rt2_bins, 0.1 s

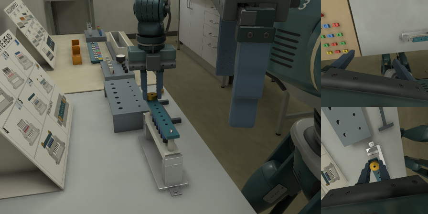R 397 -49 145, 0 0 -100, -98 -22 0, 24. L 272 351 342, 0 0 -100, 0 -100 0, 110. Base. Camera 325 633 458, 7 -89 -46, -100 -7 0

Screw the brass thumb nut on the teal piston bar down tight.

0 128 128 128 128 128 87 254 128 128 128 128 128 128 0 128 128 128
